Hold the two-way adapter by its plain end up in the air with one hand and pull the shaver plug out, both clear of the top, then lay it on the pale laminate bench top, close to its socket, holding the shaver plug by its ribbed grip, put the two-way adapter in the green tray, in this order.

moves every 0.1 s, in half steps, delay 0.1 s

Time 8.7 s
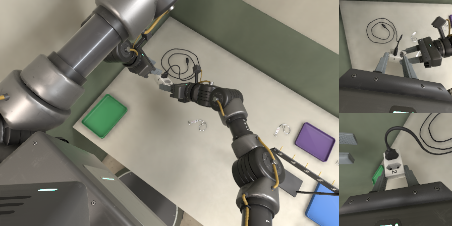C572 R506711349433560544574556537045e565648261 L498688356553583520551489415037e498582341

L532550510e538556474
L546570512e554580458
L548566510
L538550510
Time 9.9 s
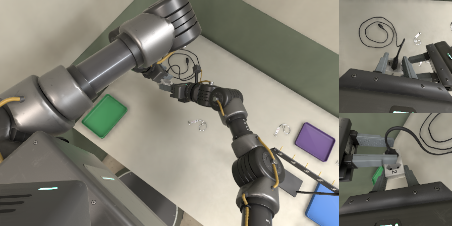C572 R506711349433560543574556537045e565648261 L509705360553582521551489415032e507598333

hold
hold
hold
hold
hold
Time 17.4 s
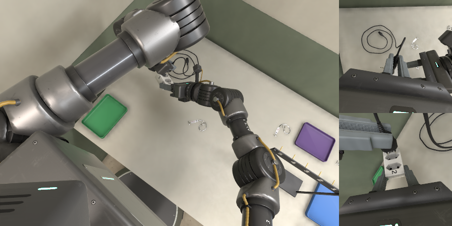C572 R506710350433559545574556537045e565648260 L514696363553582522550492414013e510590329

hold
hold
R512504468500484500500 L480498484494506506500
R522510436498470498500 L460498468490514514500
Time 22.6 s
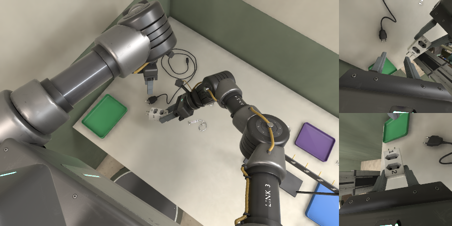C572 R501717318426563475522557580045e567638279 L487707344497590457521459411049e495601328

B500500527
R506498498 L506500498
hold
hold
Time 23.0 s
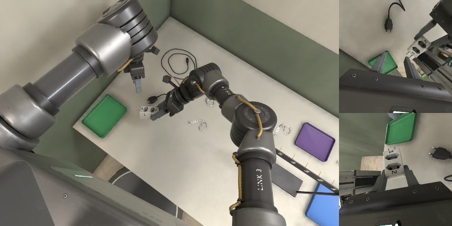C572 R495717319428563471516557581045e561638287 L479707345500590457527459413049e485601330

hold
R498500500
hold
hold
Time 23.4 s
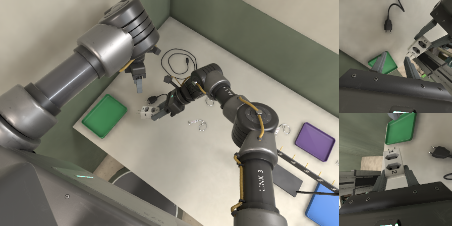C572 R495717319428563471516557581045e562638287 L479707345500590457527459413049e485601330

hold
R474502482510508498500
R446504470522516496500
R424504474530524494500
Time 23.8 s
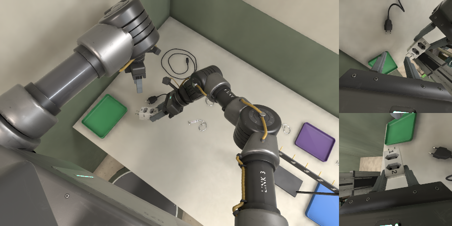C572 R492718317428564475519554582045e563640286 L479707345500590457527459413049e485601330

R418504488532526494500
R412508500532526494500
R410512512532526494500
R412514522530526494500
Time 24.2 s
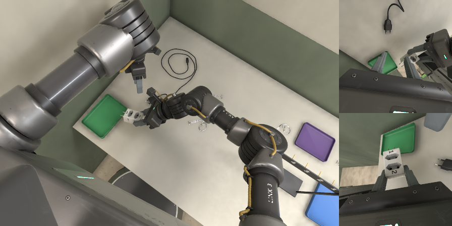C572 R476719315429570501535534587045e571651276 L479707344500590457527459413049e485601330

R412516526530526496500
R416516530532526494500
R418518532532526494500
R420518536532524494500
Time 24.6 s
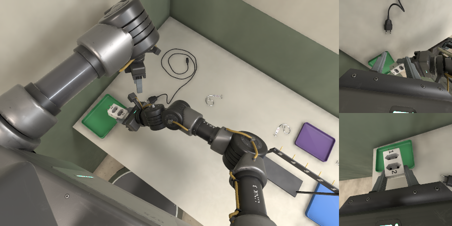C572 R460722321434570527551515585045e562660273 L479707345500590457527459413049e485601330

R426518536530522494500
R452510524520516496500
R480504510
hold
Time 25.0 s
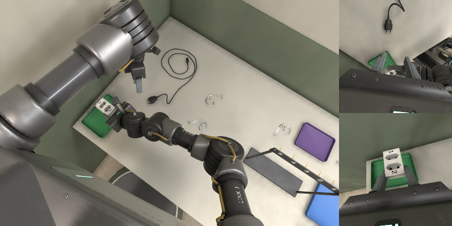C572 R448725326441566546561501579045e548666271 L479707345500590457527459413049e485601330

hold
hold
R498532502500498498500
R498560504
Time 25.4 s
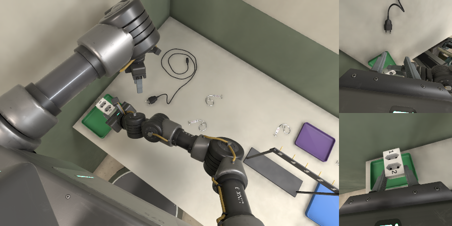C572 R448725326441566546562500579045e548666270 L479707345500590457527459413049e485601330

R500568502
R502554500
R502542498502498500500
R500530500
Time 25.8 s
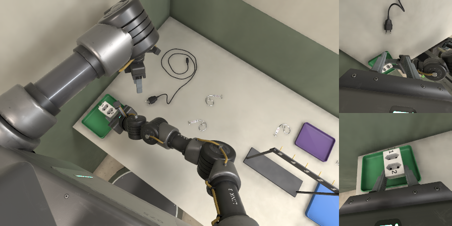C572 R448737327441566546561500579045e543669268 L479707345500590457527459413049e485601330

R500518500
hold
hold
hold
R502500500498500500517
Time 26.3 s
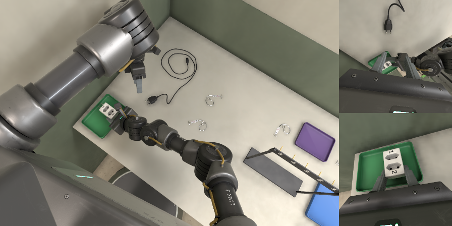C572 R448740327440566546560499580045e541670267 L479707345500590457527459413049e485601330

hold
R500500500500500500500
hold
R500486498
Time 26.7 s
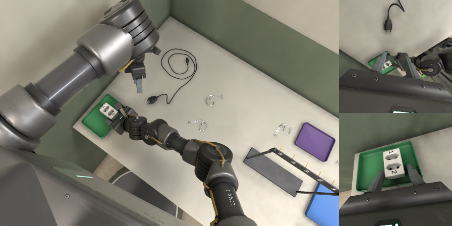C572 R448741327440566545560500580062e541670267 L479707345500590457527459413049e485601330

R504460498
R510432494
R514414488
R522406484500502500500
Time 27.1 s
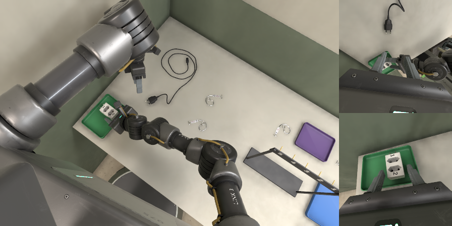C572 R449734326440566545560500580062e545668269 L479707345500590457527459413049e485601330

R526402482
R530402478
R534402476498500500500
R528424480
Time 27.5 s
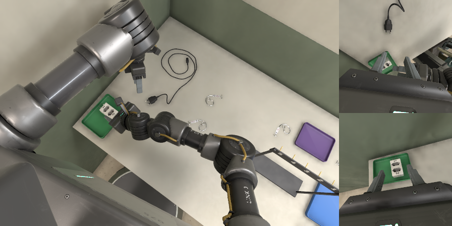C572 R454715323441566546561500579062e557663272 L479707345500590457527459413049e485601330

R516458490
R504488496
hold
hold
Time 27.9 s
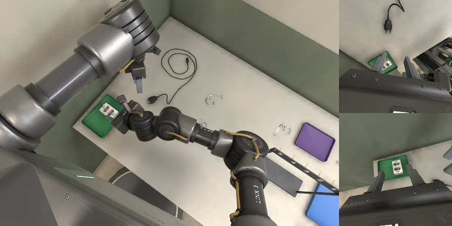C572 R458705320441567546561500579062e562659273 L479707345500590457527459413049e485601330

hold
hold
hold
hold
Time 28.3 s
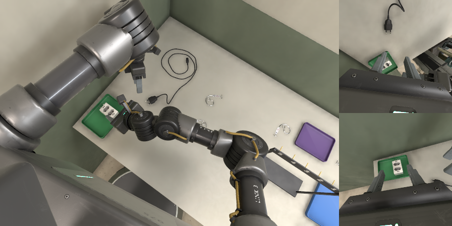C572 R457705320441567545561500579062e562659273 L479707345500590457527459413049e485601330

hold
hold
hold
hold
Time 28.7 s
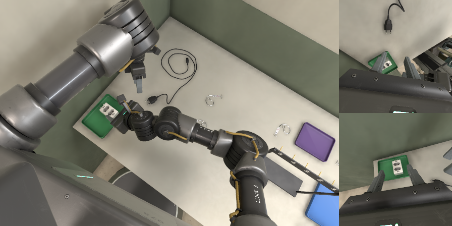C572 R457705320441567545561500579062e562659273 L479707345500590457527459413049e485601330

done
